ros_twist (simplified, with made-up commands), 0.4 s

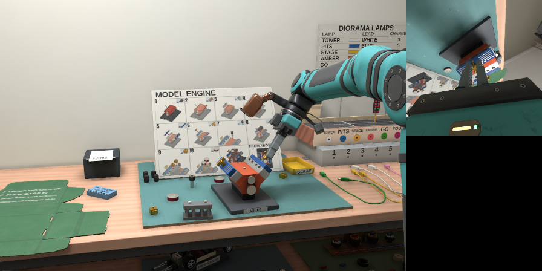R 677 266 139, -28 48 -83, -96 -15 24, 11. Camera -433 289 473, 96 15 -24, 15 -99 -1

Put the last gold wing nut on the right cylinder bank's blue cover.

twist: {linear: {x: 0.000, y: 0.006, z: -0.006}, angular: {x: 0.00, y: 0.00, z: 0.00}}
gripper: {position: 0.000}
